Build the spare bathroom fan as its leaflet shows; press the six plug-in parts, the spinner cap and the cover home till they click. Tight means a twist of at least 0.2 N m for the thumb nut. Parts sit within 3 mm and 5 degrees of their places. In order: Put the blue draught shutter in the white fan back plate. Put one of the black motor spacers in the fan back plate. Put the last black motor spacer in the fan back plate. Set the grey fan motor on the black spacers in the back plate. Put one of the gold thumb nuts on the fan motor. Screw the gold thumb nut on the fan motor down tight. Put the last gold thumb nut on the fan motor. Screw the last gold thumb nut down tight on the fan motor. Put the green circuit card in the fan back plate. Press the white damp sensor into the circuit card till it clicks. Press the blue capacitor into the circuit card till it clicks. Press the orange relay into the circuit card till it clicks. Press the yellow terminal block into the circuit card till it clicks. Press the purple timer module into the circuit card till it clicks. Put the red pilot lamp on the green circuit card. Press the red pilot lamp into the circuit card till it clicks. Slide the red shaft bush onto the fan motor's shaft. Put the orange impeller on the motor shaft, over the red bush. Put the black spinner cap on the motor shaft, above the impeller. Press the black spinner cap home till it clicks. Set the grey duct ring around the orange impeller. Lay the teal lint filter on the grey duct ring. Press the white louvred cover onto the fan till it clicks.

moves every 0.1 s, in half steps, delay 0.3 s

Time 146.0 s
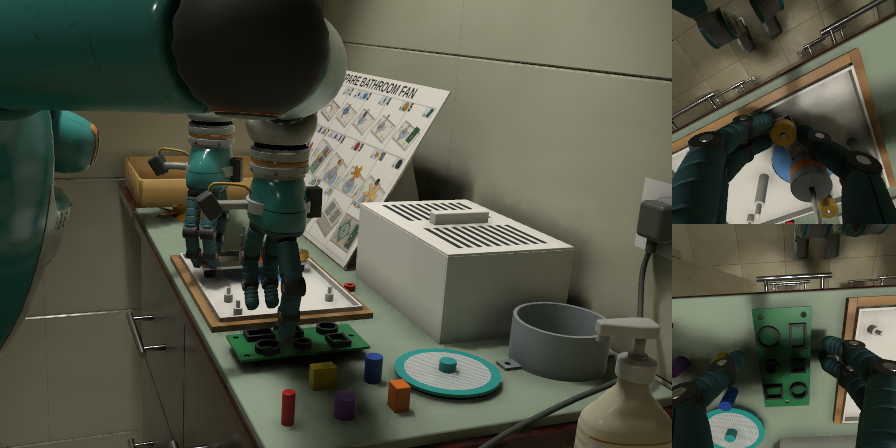C514 R491570449501600500463501593074t500454645i512545647m488545647e491499375 L464573507501600500515500599019t500519646i512483647m488483647e444521580

L500500500500596500500t500488497i500505498m500504498
L499500502500604500500t500486496i500506498m500504498e501482503
L498500499500608500500t500488496m500505498
L498500499502610501500t500488495i500508497m500507497
L498500499502610501500t500487495i500509497m500508497
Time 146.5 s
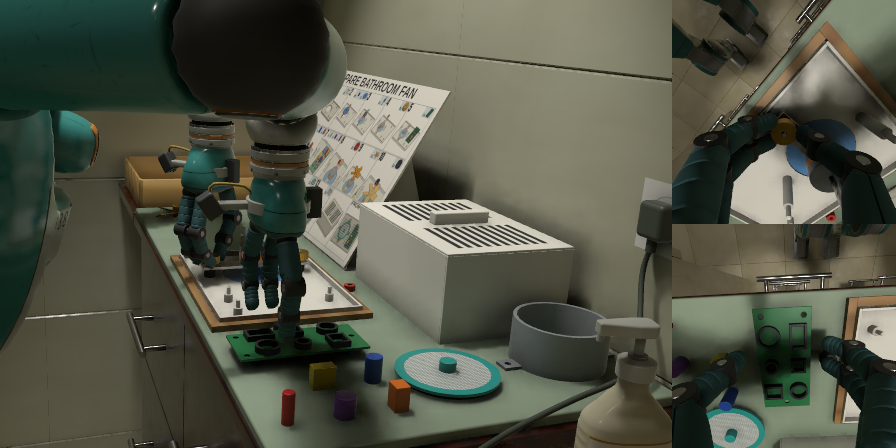C514 R491570449501600500463501593074t500454645i512545647m488545647e491499375 L464573507501600499572500569015t500517646i512486647m488485647e444518580

L497500498500610500500t500486494i500510496m500509496
L497500501500610500500
L497500501502608501500
L498500499502608501500i500509497m500508497
L498500499500608500500e502484501
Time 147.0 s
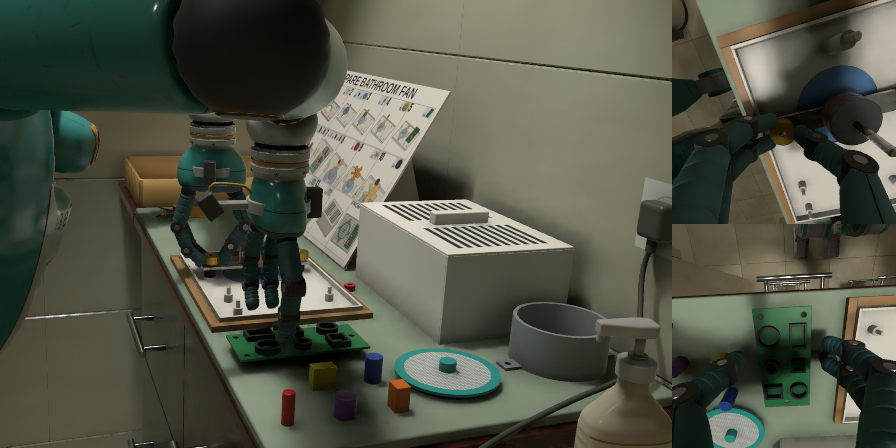C514 R491570449501600500463500593074t500454645i512545647m488545647e491499375 L464573507501600499599499486014t500517646i512486646m488486646e445516580

L497498501500608500500
L497498501500610500500
L500500500500610500500
L500500500500608500500
L500498500501602498500
